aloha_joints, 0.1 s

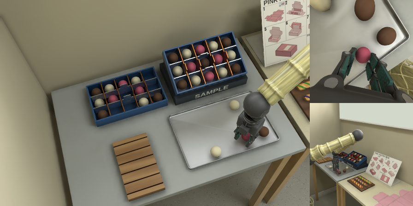R joints 129 49 31 136 -91 -54 161, 509 -242 897, 0 0 -100, -100 -4 0, 38. Torso joints 663. Base. Camera 289 387 2100, 41 -35 -84, -72 -69 -6
[2.259, 0.863, 0.540, 2.369, -1.583, -0.944, 2.815, 0.34, 0.663, 0.000, 0.000, 0.000]

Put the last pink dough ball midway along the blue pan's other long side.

[2.304, 0.875, 0.555, 2.373, -1.526, -0.975, 2.774, 0.34, 0.663, 0.000, 0.000, 0.000]
